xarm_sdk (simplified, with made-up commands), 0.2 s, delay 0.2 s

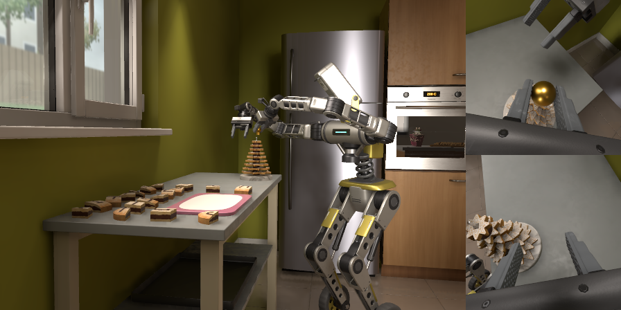R 450 -420 1046, 51 43 -74, 65 -76 0, 60. L 427 -277 1079, -2 -76 -65, -100 3 0, 30. Base. Camera 1834 1616 1072, -55 -83 -5, -83 55 1
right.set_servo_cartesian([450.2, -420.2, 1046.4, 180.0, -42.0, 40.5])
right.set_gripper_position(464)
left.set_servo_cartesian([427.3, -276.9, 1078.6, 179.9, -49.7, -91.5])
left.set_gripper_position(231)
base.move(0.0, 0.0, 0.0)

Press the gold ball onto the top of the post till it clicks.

right.set_servo_cartesian([450.2, -420.1, 1046.4, 180.0, -42.1, 40.5])
left.set_servo_cartesian([427.8, -291.1, 1068.3, 179.7, -50.2, -90.7])
left.set_gripper_position(158)
base.move(0.1, 0.0, 0.0)
